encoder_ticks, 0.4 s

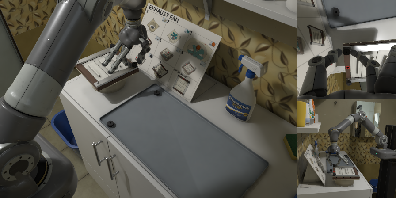R joints 3 45 31 80 -43 73 -151, 668 180 130, -3 1 -100, -95 33 3, 25, tips 0 -25 176, 30 125 156, 0 23 178, -30 124 157. Torso joints 782. Camera 26 -464 809, 53 47 -71, 65 -76 -2
2087,2565,2396,2961,1556,2880,335,25,0,-25,176,30,125,156,0,23,178,-30,124,157,782

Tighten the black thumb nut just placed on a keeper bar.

2056,2545,2335,2971,1622,2851,661,7,0,-20,175,30,120,161,0,14,176,-30,121,160,782
